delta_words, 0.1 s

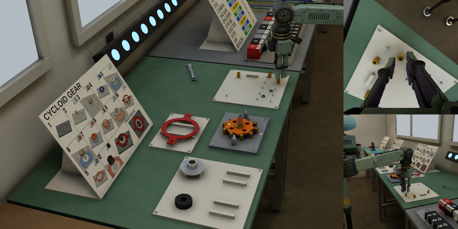R 376 861 1710, 0 100 0, 24 0 -97, 24. Base. Camera 912, -3 52 86, 100 6 0

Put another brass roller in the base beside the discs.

R down 11 away 1 cw 1 B500500500
